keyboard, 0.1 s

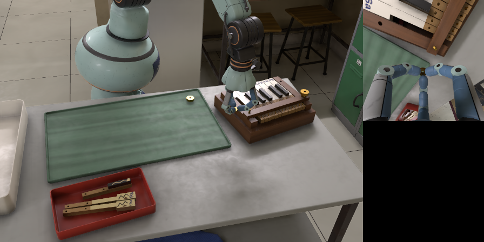R 171 708 936, 0 100 -1, 32 -1 -95, 11, tips 0 -15 132, 11 6 132, -11 7 133. Base. Camera 818, 1 63 78, 100 -1 0

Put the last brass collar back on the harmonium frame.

> d13 r2 w4 q2 x11
